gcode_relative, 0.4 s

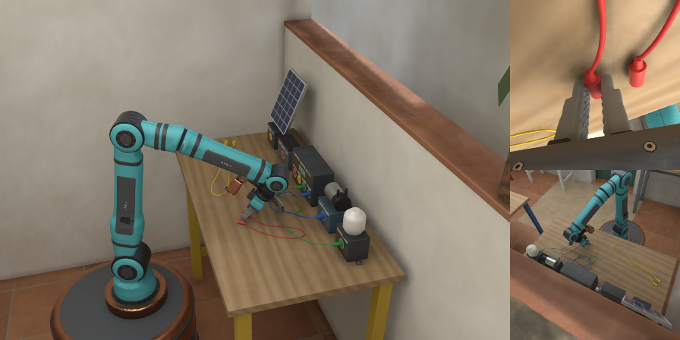R 500 -173 21, -41 36 -84, -66 -75 0, 13. Camera -124 -1748 1248, 33 79 -52, 92 -39 0

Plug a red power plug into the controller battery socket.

G91 G1 X16.6 Y13.9 Z49.1 A0.1 B-0.2 C-9.9 S0.5
